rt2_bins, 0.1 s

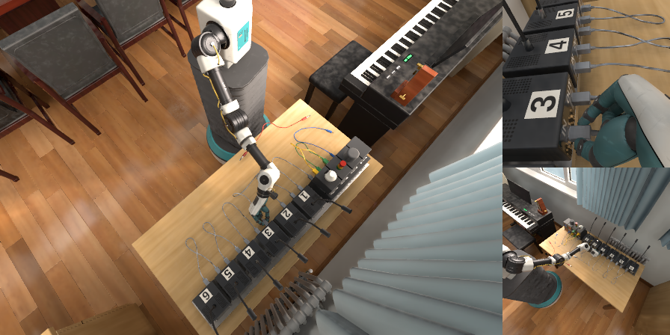R 620 -576 52, 66 -24 -71, -43 -90 -9, 5, tips 11 31 123, 16 56 126, 6 45 63, -10 43 56, -22 42 51. Base. Camera 662 -733 1199, -21 28 -94, 81 59 0

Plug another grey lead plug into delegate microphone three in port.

0 129 128 128 130 127 124 255 128 128 128 128 128 128 128 128 128 128 128 128 128 128 128 128 128 128
